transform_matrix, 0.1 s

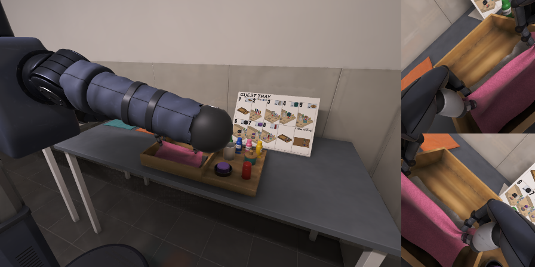R 467 -312 95, -5 9 -99, 96 27 -3, 0, tips 13 39 124, 21 53 125, 6 45 62, -10 43 56, -22 42 51. L 455 -133 95, -4 -8 -100, -99 15 3, 0, tips 15 -36 125, 18 -52 126, 7 -45 63, -10 -43 56, -22 -42 51. Base. Camera -176 -688 534, 79 43 -43, 47 -88 -2
right matrix: -0.267 0.962 -0.052 0.467 0.959 0.271 0.085 -0.312 0.096 -0.028 -0.995 0.095; gripper: 0.000; thumb: 0.013 0.039 0.124; index: 0.021 0.053 0.125; middle: 0.006 0.045 0.062; ring: -0.010 0.043 0.056; little: -0.022 0.042 0.051
left matrix: -0.145 -0.989 -0.041 0.455 -0.985 0.148 -0.085 -0.133 0.090 0.028 -0.996 0.095; gripper: 0.000; thumb: 0.015 -0.036 0.125; index: 0.018 -0.052 0.126; middle: 0.007 -0.045 0.063; ring: -0.010 -0.043 0.056; little: -0.022 -0.042 0.051
base: 0.000 0.000 0.000

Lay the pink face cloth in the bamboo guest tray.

right matrix: -0.266 0.962 -0.057 0.481 0.959 0.270 0.083 -0.312 0.096 -0.033 -0.995 0.082; thumb: 0.017 0.056 0.118; index: 0.019 0.038 0.119; ring: -0.010 0.042 0.056; little: -0.021 0.041 0.051
left matrix: -0.143 -0.988 -0.060 0.469 -0.985 0.148 -0.088 -0.132 0.096 0.047 -0.994 0.081; thumb: 0.017 -0.058 0.117; index: 0.020 -0.030 0.116; middle: 0.007 -0.044 0.063; ring: -0.010 -0.044 0.056; little: -0.021 -0.042 0.051
